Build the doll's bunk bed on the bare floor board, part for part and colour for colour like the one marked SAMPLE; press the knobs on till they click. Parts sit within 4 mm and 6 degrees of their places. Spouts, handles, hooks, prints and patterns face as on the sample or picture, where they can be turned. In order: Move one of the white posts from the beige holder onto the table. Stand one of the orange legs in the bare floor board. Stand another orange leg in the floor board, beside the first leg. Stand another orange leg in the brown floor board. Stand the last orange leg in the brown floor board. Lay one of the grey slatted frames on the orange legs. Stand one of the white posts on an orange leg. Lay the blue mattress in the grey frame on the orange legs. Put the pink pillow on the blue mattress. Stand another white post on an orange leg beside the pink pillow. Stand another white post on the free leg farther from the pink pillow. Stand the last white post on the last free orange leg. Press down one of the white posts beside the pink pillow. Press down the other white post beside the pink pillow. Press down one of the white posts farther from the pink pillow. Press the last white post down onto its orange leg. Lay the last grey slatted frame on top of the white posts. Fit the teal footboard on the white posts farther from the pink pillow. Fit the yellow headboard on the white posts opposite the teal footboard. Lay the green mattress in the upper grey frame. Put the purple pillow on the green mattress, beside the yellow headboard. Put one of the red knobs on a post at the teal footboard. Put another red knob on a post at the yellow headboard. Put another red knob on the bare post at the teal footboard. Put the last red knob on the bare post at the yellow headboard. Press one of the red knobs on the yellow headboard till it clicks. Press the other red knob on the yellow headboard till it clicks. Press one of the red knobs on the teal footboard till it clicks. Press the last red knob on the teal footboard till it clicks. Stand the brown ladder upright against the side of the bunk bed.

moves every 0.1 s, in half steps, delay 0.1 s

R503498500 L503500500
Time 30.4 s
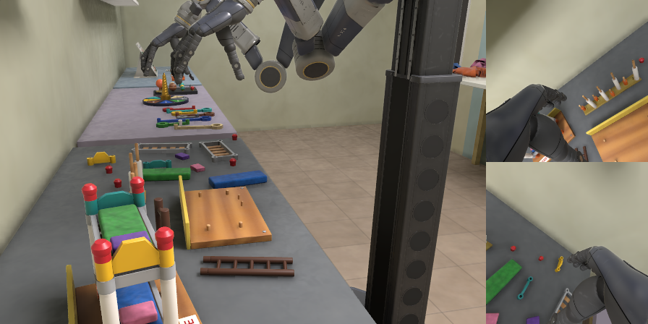C518 R444535562500600500402500481096t515488623i521606624m504606625r487607622l472604602e520539561 L483525454500600500598500519096t515512623i521394624m504394625r487393622l472396602e541520506

B500498505
B499493517
B497487532
L502498501 B496481547
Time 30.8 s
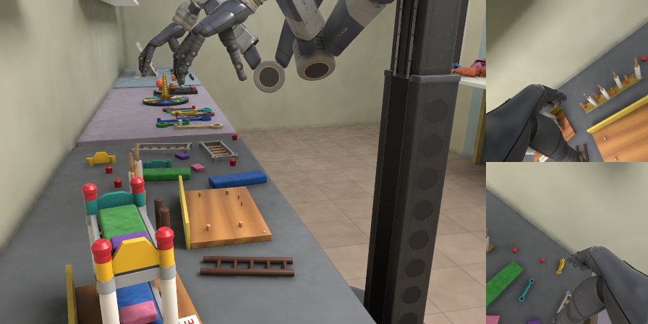C518 R441535558500600500403500477096t515488623i521606624m504606625r487607622l472604602e518538561 L486525451500600500597500523096t515512623i521394624m504394625r487393622l472396602e542520507

B496476559
B496473566
R500500500 B495472569
B496473568
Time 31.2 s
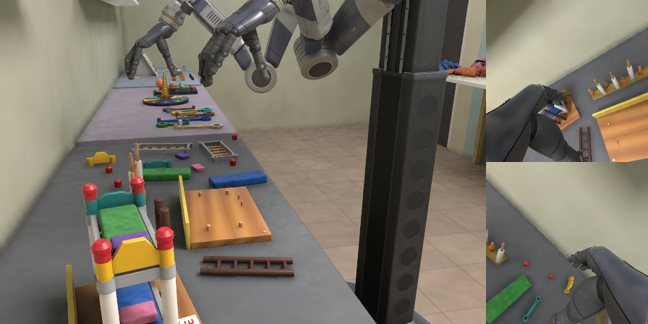C518 R435535542501600500409500458096t515488623i521606624m504606625r487607622l472604602e510538559 L499525446500600500591500542096t515512623i521394624m504394625r487393622l472396602e543520510

B496475563
B497478553
B497484540
B498490525
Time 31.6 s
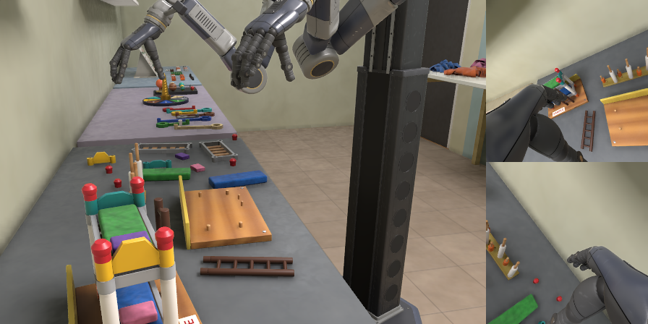C518 R431535527501600500417500444096t515488623i521606624m504606625r487607622l472604602e502538556 L510525442500600500583500556096t515512623i521394624m504394625r487393622l472396602e544520513

B499496510
hold
hold
hold
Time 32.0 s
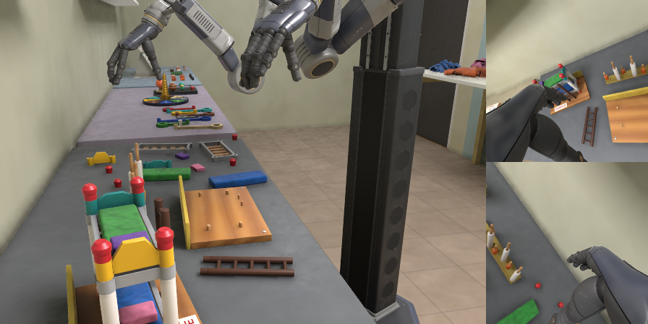C518 R432535524500600500418500443096t515488623i521606624m504606625r487607622l472604602e502538556 L512525442500600500582500557096t515512623i521394624m504394625r487393622l472396602e544520513

hold
hold
R503504500 L503504500
R503516500e498516499 L503518500e498518499
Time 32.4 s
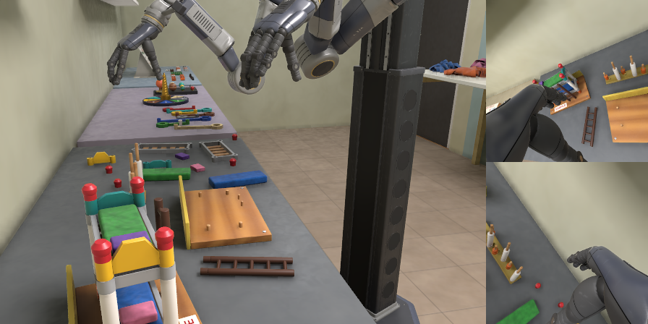C518 R431535525500600500418500443096t515488623i521606624m504606625r487607622l472604602e502539556 L512525442500600500582500557096t515512623i521394624m504394625r487393622l472396602e544520514

R504532498e497534497 L503534500e498534499
R503544500e500544500 L503546500e500546500
R501550498e506546502 L503552500e507548501
R503546500e503542503 L503546500e503544500
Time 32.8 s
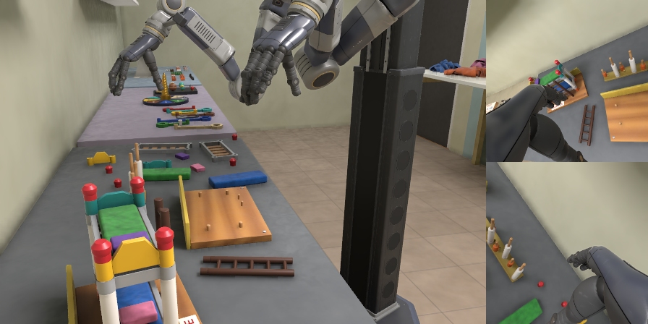C518 R431545525501600500418500443096t515488623i521606624m504606625r487607622l472604602e503547556 L512535442500600500582500557096t515512623i521394624m504394625r487393622l472396602e545529514

R503540500e500540500 L503540500e500542500
R502538501e498540499 L503538500e498540499
R503538500e498540499 L503538500e498540499
R503528500e493536496 L503530500e491534498
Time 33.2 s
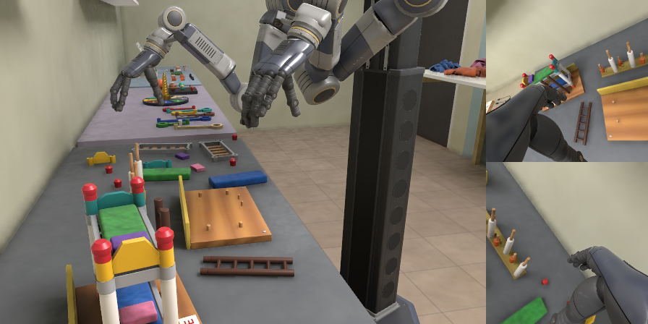C518 R432554525501600500418500443096t515488623i521606624m504606625r487607622l472604602e503556556 L512544442500600500582500557096t515512623i521394624m504394625r487393622l472396602e545538514

R503514500e490524496 L503514500e487520497
hold
hold
L503500500
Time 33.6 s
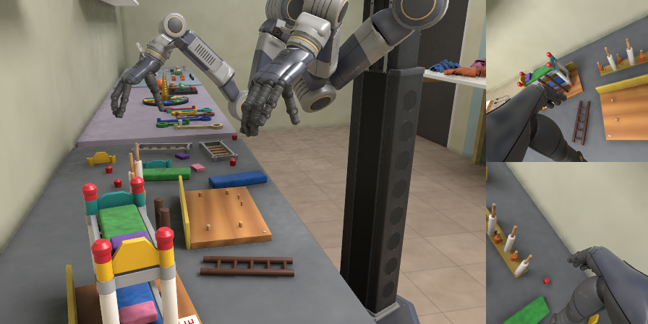C518 R431555525500600500418500443096t515488623i521606624m504606625r487607622l472604602e502559556 L512546442500600500582500557096t515512623i521394624m504394625r487393622l472396602e543541513

hold
hold
hold
Li501500500r500516501l500505502
Li502500500m501500500r500543492l502529507
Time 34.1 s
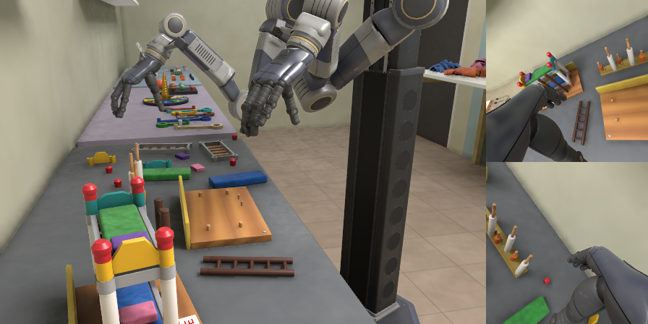C518 R432556525501600500418500443096t515488623i521606624m504606625r487607622l472604602e502559556 L512546442500600500582500557096t515512623i521394624m504394625r487396622l472397603e544541513

Lm502500500r502563465l506558492
Li502500500r503550448l507560464
Lr503524456l505535455
Ll501509465
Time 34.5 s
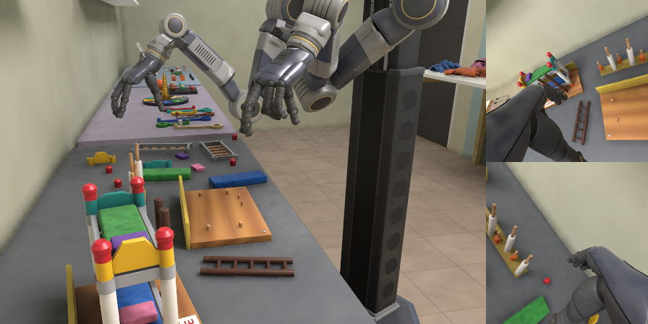C518 R432556525501600500418500443096t515488623i521606624m504606625r487607622l472604602e502559556 L512546442500600500582500557096t515512623i523395624m506394625r490459581l479460585e544541513

Ll500499485
Lr500500496l501500494
hold
Ri501500500m501500500r500484501l500495502 Ll500500499
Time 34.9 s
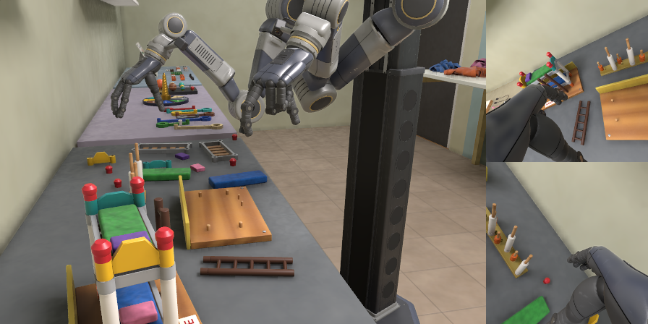C518 R432556525501600500418500443096t515488623i521606624m504606625r487607622l472604602e502559556 L512546442500600500582500557096t515512623i524395624m506394625r491460568l479461560e544541513

Ri502500500r500456492l502471507
Rm502500500r502437465l506442492
Ri502500500r503450448l507440464
Rr503476456l505465455
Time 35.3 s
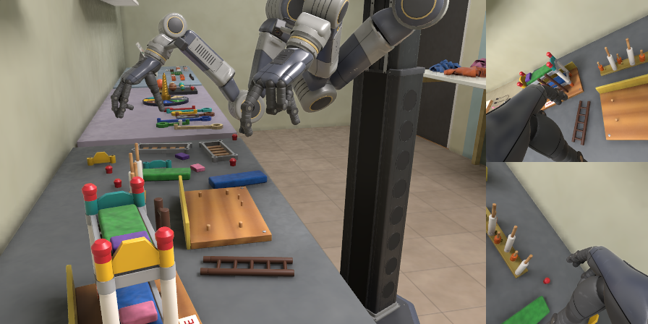C518 R432556525501600500418500443096t515488623i523605624m506606625r489544591l477548596e502559556 L512546442500600500582500557096t515512623i524395624m506394625r490460567l479461560e544541513

Rr501496478l501492466
Rl500501488
Rt500502501i500496501m500498500r500501496l501500494
R503500487t500510501i500486501m500489500
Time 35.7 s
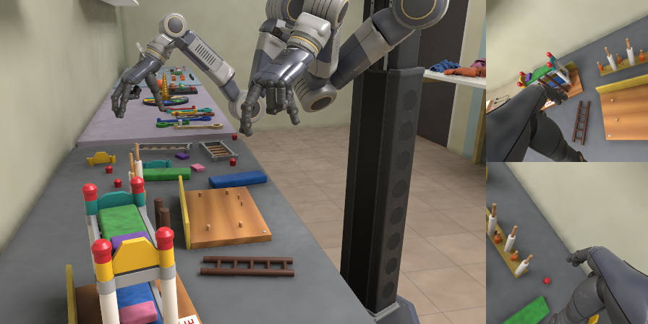C518 R432556525501600500418500443096t515488623i524605625m506606625r490540569l479539563e502559556 L512546442500600500582500557096t515512623i524395624m506394625r490460567l479461560e544541513

R504504471500498500500t500511501i500486501m500488500l500500497
R505508446500496500500t500514501i500489500m500488500
R507514422500496500500t500512500i500490500m500488500
R509516407502496501500t500513500i500489500m500488500
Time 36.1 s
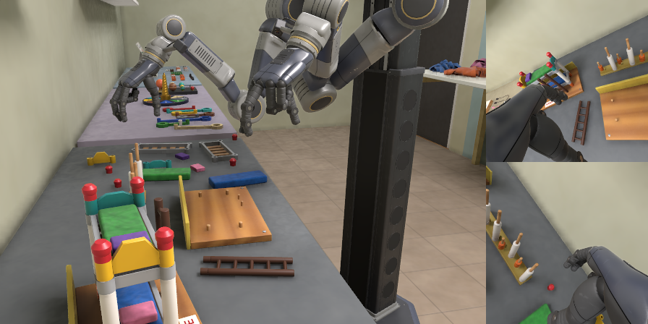C518 R432558514501600500419501441072t515503625i524589626m506591625r490540567l479539560e502559553 L512546442500600500582500557096t515512623i524395624m506394625r490460567l479461560e544541513

R509516402500494503500t500512500i500489500m500488500
R508516399499494502500t500512500i500489500m500488500
R509518402499494502500t500511500i500488500m500488500
R507514413499494502500t500509500i500494500m500488500
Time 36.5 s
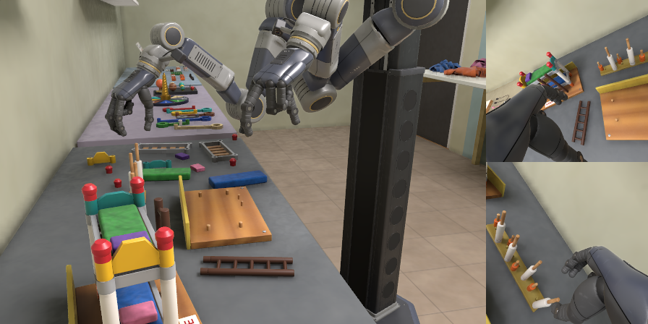C518 R433562492500600501422500437043t515517625i524574626m506576625r490540567l479539560e501557547 L512546442500600500582500557096t515512623i524395624m506394625r490460567l479461560e544541513

R505512430t500508500i500494500m500495500
R504514456t500503500m500496500
R504518480500498500500t500500499i500498500m500499500
R504514495t500506499i499495499m500495499r500500499l500500499
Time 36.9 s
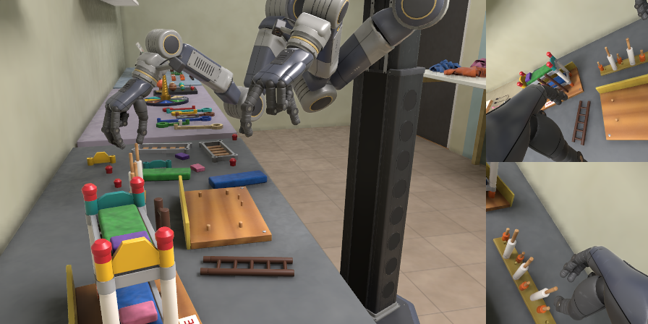C518 R434565481500600501423501436030t515524624i524569626m506569625r490540567l479539560e501555543 L512546442500600500582500557096t515512623i524395624m506394625r490460567l479461560e544541513

Rt500501500i500500499m500499500l501500500
Rt500506499i500497499m500497499l500500499
Rt500499500i500502500m500502500l500500501
hold
hold
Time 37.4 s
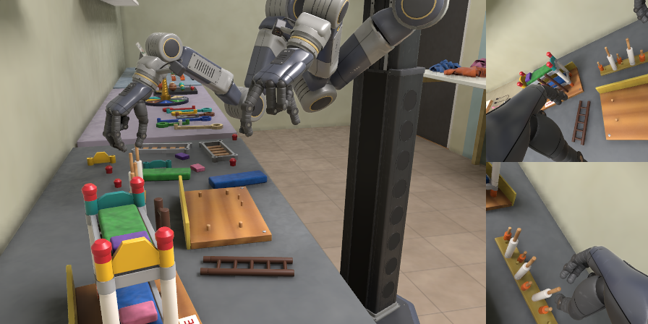C518 R434566481500600500423501436027t515526624i523568625m506568625r490540566l479539560e501555544 L512546442500600500582500557096t515512623i524395624m506394625r490460567l479461560e544541513

hold
hold
R503496500
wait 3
R502514501
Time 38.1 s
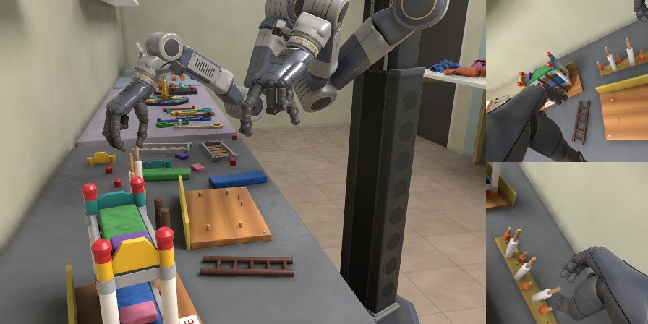C518 R434566481500600500423501436028t515526624i523568625m506569625r490540566l478539560e501555544 L512546442500600500582500557096t515512623i524395624m506394625r490460567l479461560e544541513

R502532501
R503550500499500502500
R503560500
R503560500
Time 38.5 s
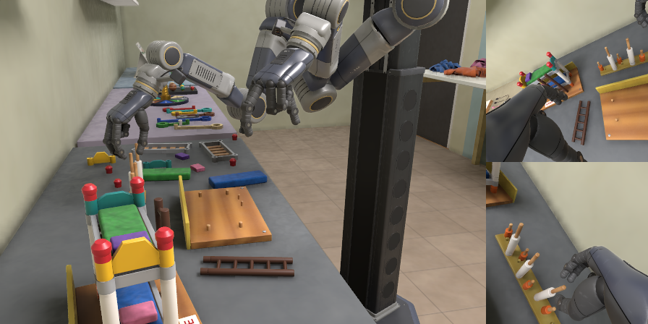C518 R434574481500600500423500436028t515526624i523568625m506569625r490540566l478539560e504558547 L512546442500600500582500557096t515512623i524395624m506394625r490460567l479461560e544541513

R503550500
R503538500
R502526501
R502514501
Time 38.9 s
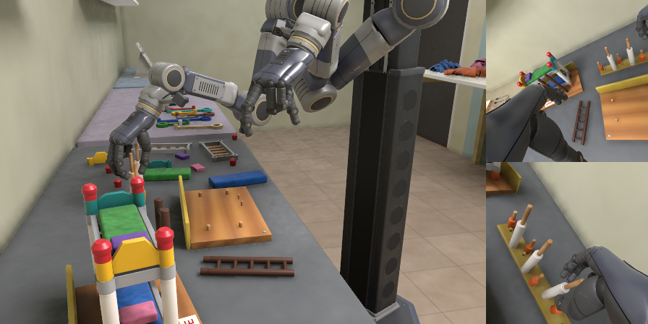C518 R434585481500600500423500436028t515526624i523568625m506569625r490540566l478539560e507560549 L512546442500600500582500557096t515512623i524395624m506394625r490460567l479461560e544541513

hold
R503498500500502500500
Rt500503500i500497500m500496500
Rt500510500i500490500m500489500
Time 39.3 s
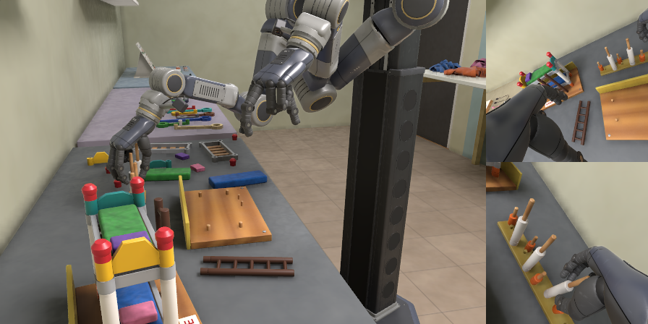C518 R434586481500600500423500436028t515526624i523568625m506569625r490540566l478539560e507560549 L512546442500600500582500557096t515512623i524395624m506394625r490460567l479461560e544541513

Ri500489500m500489500
Rt500503500i500499500m500499500l500500499
Rt501509497i500498499m500497498r500500498l501500497
Rt501516494i499496498m500494496r500500497
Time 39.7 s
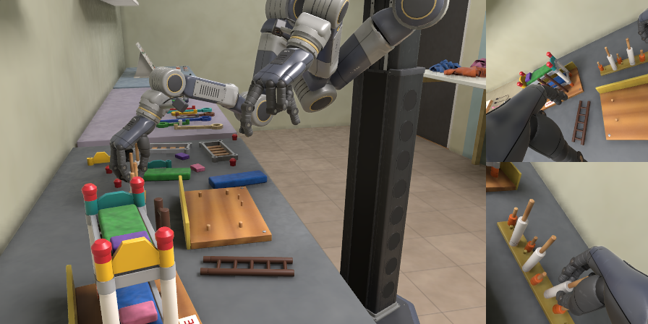C518 R434586481500600500423500436014t515532624i523560625m506562626r490540566l478539560e507560549 L512546442500600500582500557096t515512623i524395624m506394625r490460567l479461560e544541513

R500496500t501516494i499493497m500491496
R500486500t501515495i499493497m500490495r500500497l501500497
R500474503t500511496i499495498m500491496r500500497
R492474506t500508498i499497499m500492497
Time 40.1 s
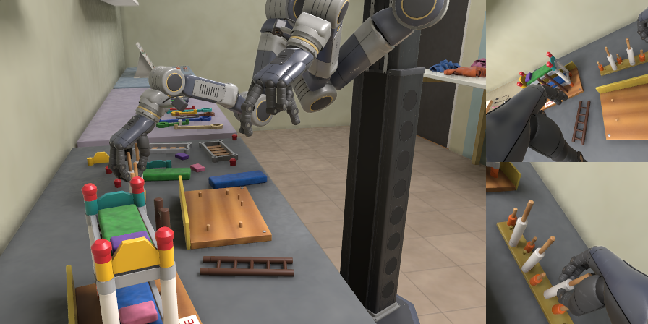C518 R434585481500600500423500436009t516536623i523559624m506562625r490540563l479539557e507560548 L512546442500600500582500557096t515512623i524395624m506394625r490460567l479461560e544541513

R478480513499500502500r500500497l500500498
R458494524l500500498
R440502533497500503500m499493497r499500497l500500498
R429508539
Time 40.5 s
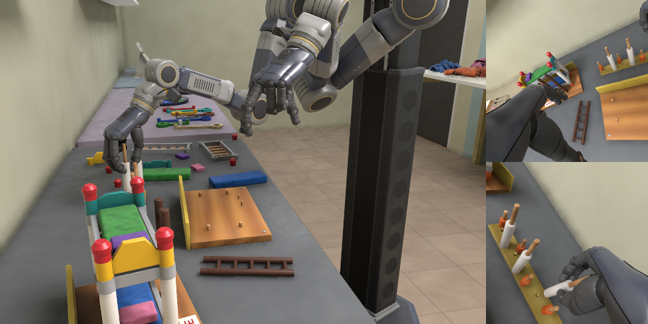C518 R427581484499600499423499436010t516535623i523559624m507561625r491540559l479539554e502558548 L512546442500600500582500557096t515512623i524395624m506394625r490460567l479461560e544541513

R428508541497500503500t499510497r499501498l500501498
R440506535497500503500
R456506526t499512496
R477512514t499510497r500502499l500501499
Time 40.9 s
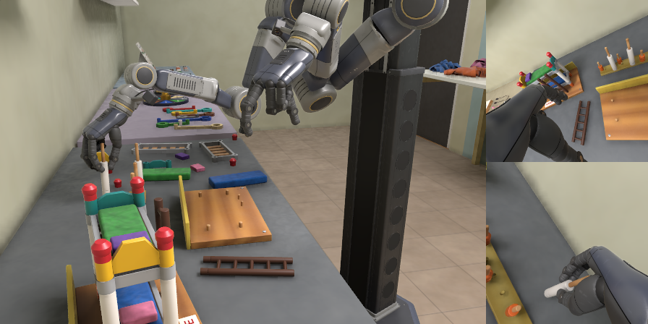C518 R413583492498600497423497436010t516535623i523559624m506561625r490541557l479540552e496555549 L512546442500600500582500557096t515512623i524395624m506394625r490460567l479461560e544541513

R492518506
R500514500i500497500
R503504500r500501499l500501500
hold
